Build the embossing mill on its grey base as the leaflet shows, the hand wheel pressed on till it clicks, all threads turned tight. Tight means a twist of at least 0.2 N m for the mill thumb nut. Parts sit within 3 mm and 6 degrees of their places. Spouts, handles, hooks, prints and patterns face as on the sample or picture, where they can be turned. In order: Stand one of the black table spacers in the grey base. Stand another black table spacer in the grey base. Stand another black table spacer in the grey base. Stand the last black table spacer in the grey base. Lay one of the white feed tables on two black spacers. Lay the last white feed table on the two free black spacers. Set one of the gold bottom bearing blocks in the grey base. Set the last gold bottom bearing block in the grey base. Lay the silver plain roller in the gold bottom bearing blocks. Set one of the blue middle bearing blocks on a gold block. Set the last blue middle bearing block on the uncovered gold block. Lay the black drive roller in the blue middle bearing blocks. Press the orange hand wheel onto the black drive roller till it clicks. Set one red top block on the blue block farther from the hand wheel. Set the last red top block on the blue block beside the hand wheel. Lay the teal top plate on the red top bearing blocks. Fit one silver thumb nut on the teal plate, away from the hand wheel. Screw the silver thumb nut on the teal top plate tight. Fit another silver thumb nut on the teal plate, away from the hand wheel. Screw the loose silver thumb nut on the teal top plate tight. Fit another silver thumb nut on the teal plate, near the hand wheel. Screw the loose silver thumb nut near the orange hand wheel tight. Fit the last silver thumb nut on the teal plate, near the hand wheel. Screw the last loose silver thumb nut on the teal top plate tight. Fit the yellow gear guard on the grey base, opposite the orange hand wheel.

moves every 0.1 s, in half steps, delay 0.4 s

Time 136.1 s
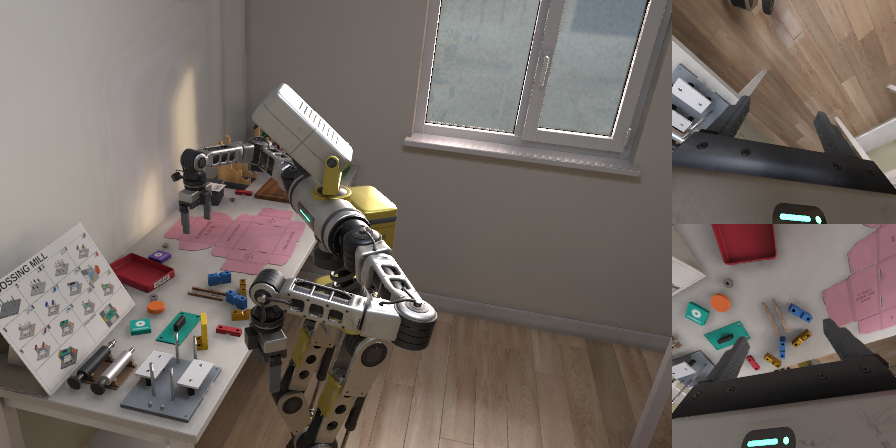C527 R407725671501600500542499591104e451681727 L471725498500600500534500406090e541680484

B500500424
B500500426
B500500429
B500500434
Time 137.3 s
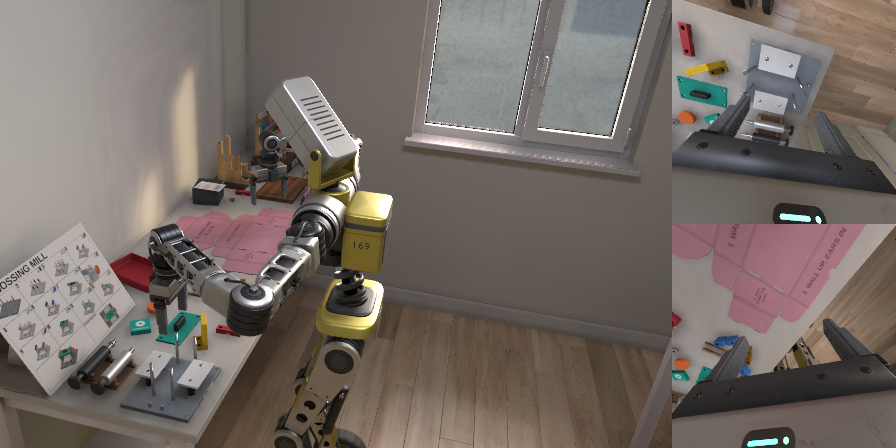C527 R457725722501600500585500552104e525681744 L415725542501600500476500403090e466680492

hold
hold
E506500
E528500
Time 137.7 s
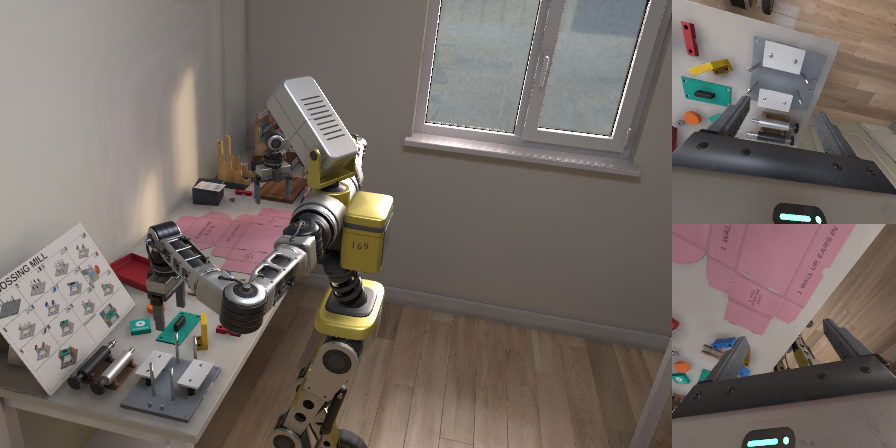C527 R458725722501600500586499551104e526681744 L414725543500600500475500403090e465680492

E560500
E593500
E618500
E628500
E622500
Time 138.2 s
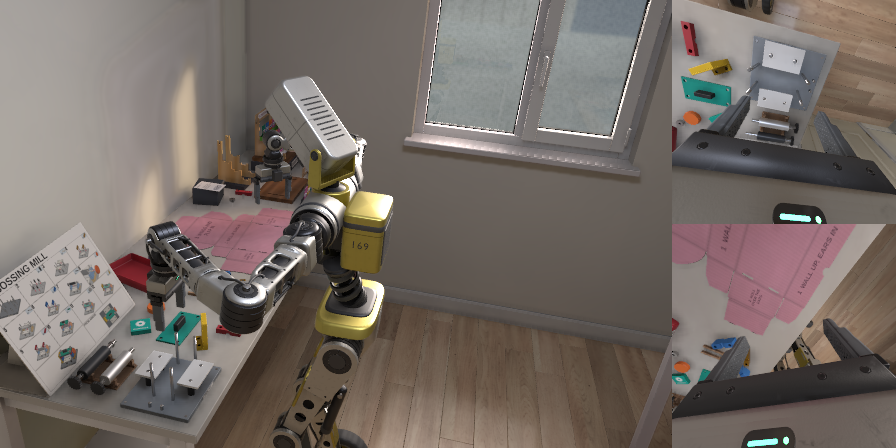C527 R458725722501600500586499551104e526681744 L414725543500600500475500403090e465680492

E600500
E566500
hold
hold
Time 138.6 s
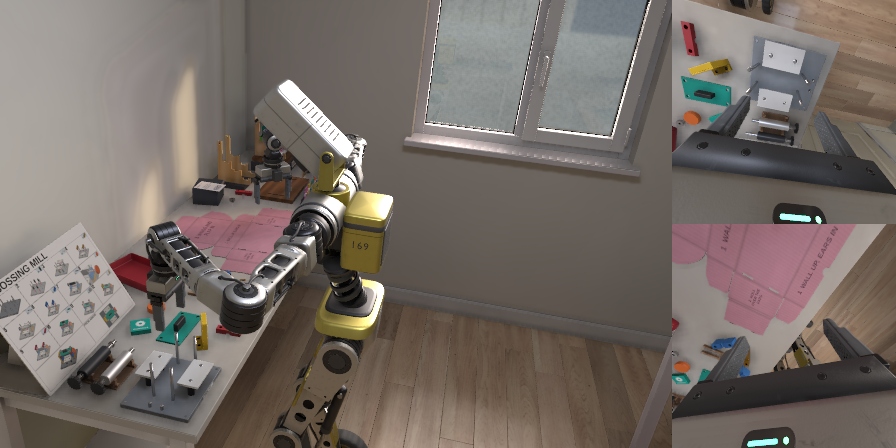C527 R458725722501600500586499551104e526681744 L414725543500600500475500403090e465680492

hold
hold
hold
hold
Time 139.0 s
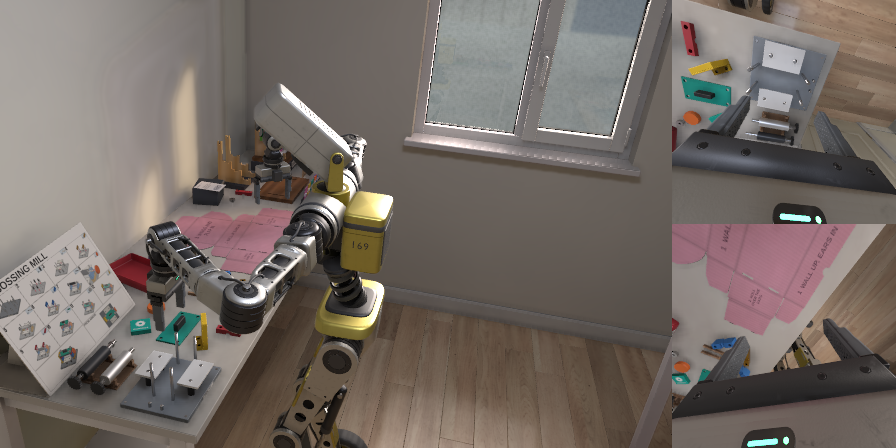C527 R458725722501600500586499551104e526681744 L414725543500600500475500403090e465680492

L501504510
L503508525500498500500
L504514545500496500500
L505522563500494500500
L509528582500492500500
L510530592500490500500
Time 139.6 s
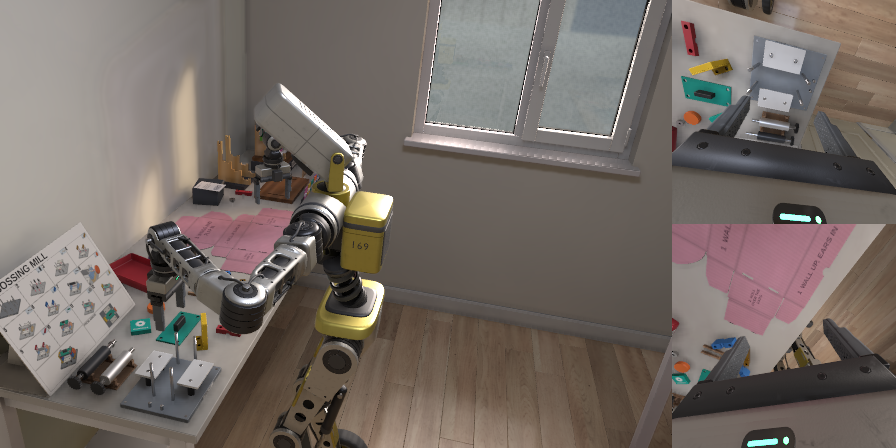C527 R458725722501600500586499551104e526681744 L414725544500600500475500403090e464680493

L513532597500490500500
L517532597500490500500
L523532596500490500500e434520558
L527532595502490500500e436514568
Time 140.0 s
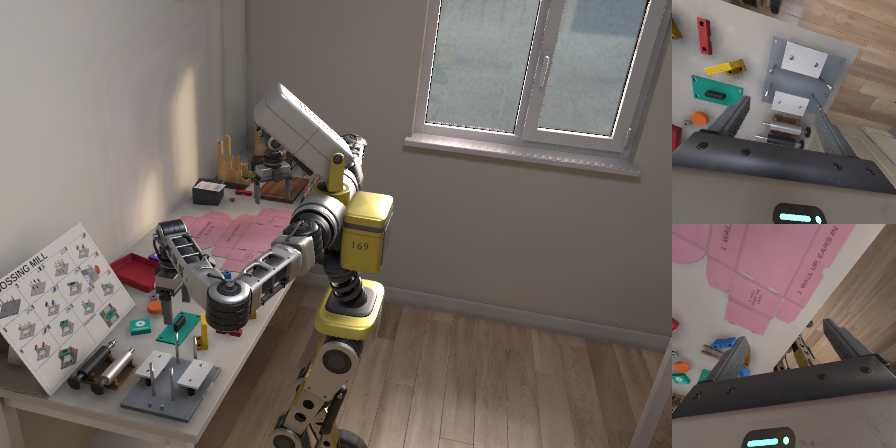C527 R458725722501600500586499551104e526681744 L416730560500600500481500402090e451683499

L530532593502490500500e442520571
L532530593500490500500
L532532593500490500500
L530532593502490500500
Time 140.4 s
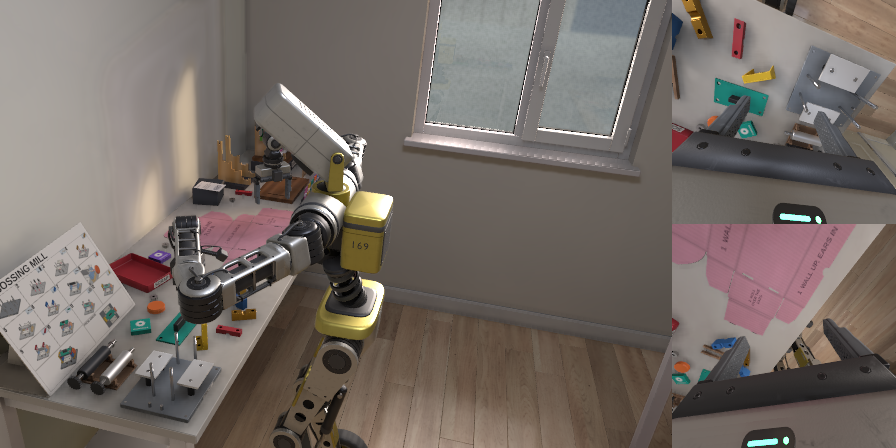C527 R458725722501600500586499551104e526681744 L420738581500600500488500401090e435687513

L527532595502490500500
L525532594500490500500
L525532594500490500500
L525532594502490500500e489520595
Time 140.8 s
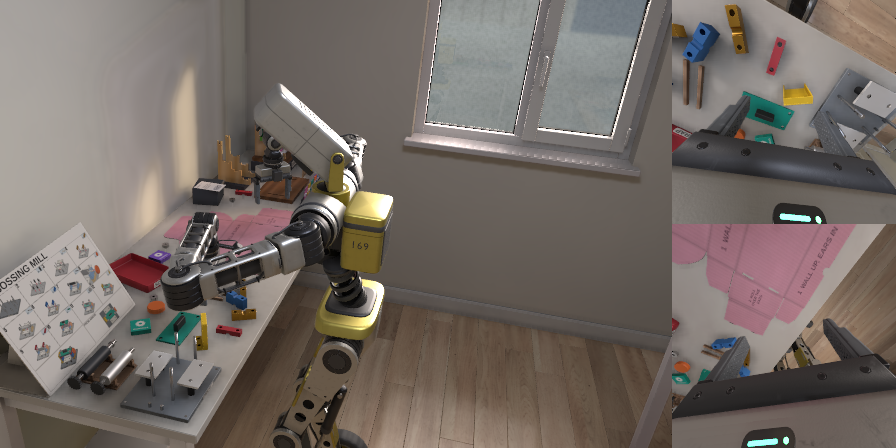C527 R458725722501600500586499551104e526681744 L427745602500600499496499400090e424694533

L525532594502492500500
L521532596502492500500
L523532596500490500500
L521530594500490500500
